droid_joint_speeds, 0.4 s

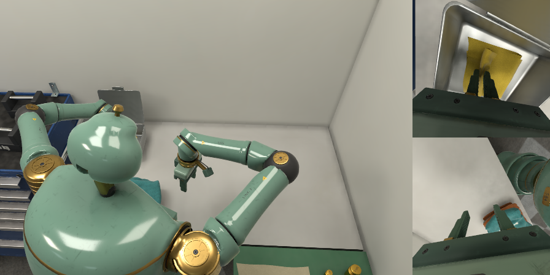R joints 108 21 -99 119 -112 93 -23, 355 -31 202, -2 5 -100, -100 -3 1, 55. L joints 93 64 -115 84 -103 66 -147, 482 437 32, 5 -8 -100, 55 -83 10, 11. Torso joints 326. Base. Camera -177 -402 1131, 59 33 -74, 48 -88 -1

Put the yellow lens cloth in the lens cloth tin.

[0.00, 0.00, 0.00, 0.00, 0.00, 0.00, 0.00, 0.50, 0.00, 0.00, 0.00, 0.01, -0.02, -0.01, 0.02, 0.85, 0.000, 0.000, 0.000, 0.000]
